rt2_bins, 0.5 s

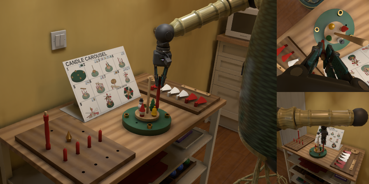R 587 -402 196, 1 1 -100, 91 42 1, 14. Base. Camera 143 893 752, 36 -84 -41, -91 -41 6

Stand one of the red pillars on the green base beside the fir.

0 129 129 118 128 128 128 255 128 128 128
